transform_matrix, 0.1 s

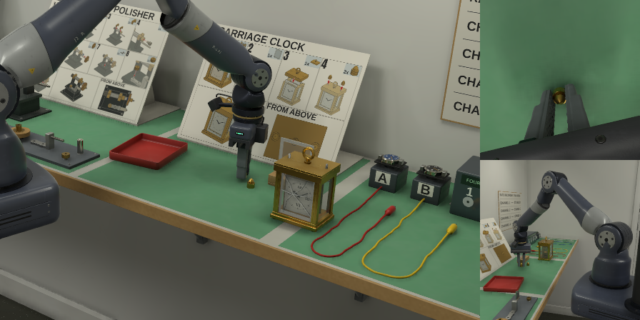R 595 -133 19, -1 0 -100, 86 52 -1, 16. Camera -561 -1279 697, 66 66 -37, 72 -69 6
matrix: -0.515 0.857 -0.013 0.595 0.857 0.516 0.004 -0.133 0.010 -0.009 -1.000 0.019; gripper: 0.016

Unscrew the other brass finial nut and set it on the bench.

matrix: -0.515 0.857 -0.014 0.595 0.857 0.516 0.004 -0.133 0.011 -0.010 -1.000 0.013; gripper: 0.000
